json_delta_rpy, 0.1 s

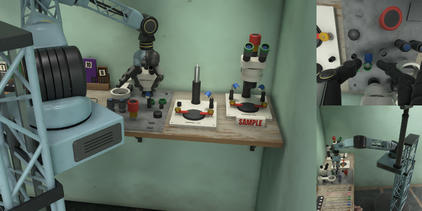R 667 351 120, 0 0 -100, -61 79 0, 34, tips 0 -30 176, 30 123 159, 0 27 178, -30 125 157. Base. Camera -305 -753 717, 62 66 -43, 73 -69 -1

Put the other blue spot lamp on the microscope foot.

{"arm": {"position": {"x": 0.1, "y": -0.3, "z": -4.8}}}
